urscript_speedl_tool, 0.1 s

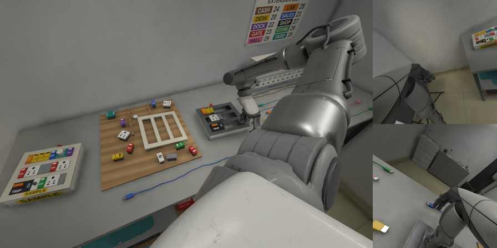R 306 569 552, 2 100 -3, 29 -3 -96, 75, tips 11 6 134, 25 97 136, 7 97 135, -11 44 71. L -623 333 -310, 0 100 0, 79 0 -61, 104, tips 9 10 133, 25 -112 135, 6 -113 135, -11 -113 131. Base. Head -52 46. Camera 643, 0 72 70, 100 0 0

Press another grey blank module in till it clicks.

speedl(in_tool([-0.002, 0.002, 0.034, 0.00, 0.00, 0.00]), a=5) # right
rq_move(69) # right
set_thumb([0.000, 0.000, 0.000]) # right
set_index([0.000, 0.000, 0.000]) # right
set_middle([0.000, 0.000, 0.000]) # right
set_ring([0.000, 0.000, 0.000]) # right
speedl(in_tool([-0.004, 0.001, 0.001, 0.00, 0.00, 0.00]), a=5) # left
rq_move(0) # left
set_thumb([0.000, 0.000, 0.000]) # left
set_index([0.000, 0.000, 0.000]) # left
set_middle([0.000, 0.000, 0.000]) # left
set_ring([0.000, 0.000, 0.000]) # left
set_base([0.000, 0.000, 0.00])
set_head([0.00, 0.00])
